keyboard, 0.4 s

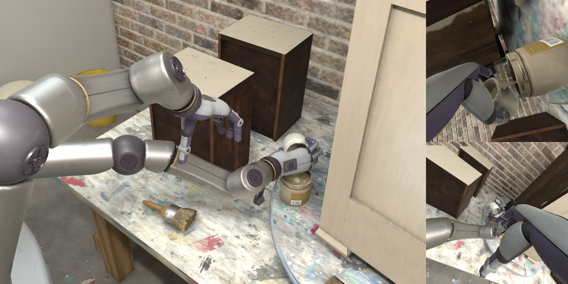R -17 603 744, 0 100 0, 71 0 70, 106, tips 16 -12 136, 28 115 137, 6 116 138, -18 116 134. L 237 829 992, 18 27 95, -98 16 14, 66, tips 17 -9 137, 26 -91 138, 6 -93 138, -15 -84 134. Camera 1048, 0 63 78, 100 0 0

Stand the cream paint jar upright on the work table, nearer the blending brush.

L> a1 w6 k16 j1 x15
